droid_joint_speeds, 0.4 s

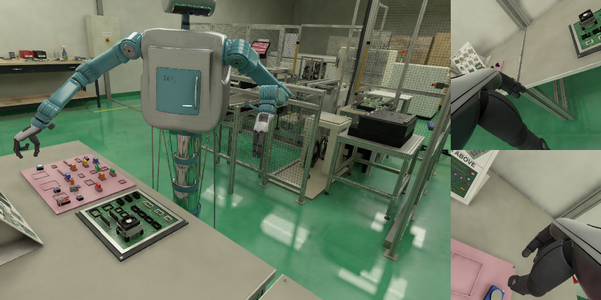R joints -22 63 -3 84 23 -39 71, 321 -624 82, 2 -2 -100, 68 -74 3, 23, tips 15 21 124, 15 73 125, 6 43 74. L joints -44 37 33 144 41 -67 14, 257 376 229, 0 0 -100, -100 0 0, 96, tips 15 12 123, 21 -106 124, 4 -106 125. Torso joints 505. Base. Camera 1259 428 622, -91 -16 -38, -20 98 6

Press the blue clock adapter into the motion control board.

[-0.02, -0.28, -0.03, -0.09, -0.32, 0.07, 0.08, 0.77, 0.000, 0.000, 0.000, 0.000, 0.000, 0.000, 0.000, 0.000, 0.000, 0.00, 0.00, 0.00, 0.00, 0.00, 0.00, 0.00, 0.00, 0.000, 0.000, 0.000, 0.000, 0.000, 0.000, 0.000, 0.000, 0.000, 0.000, 0.000, 0.000, 0.000]
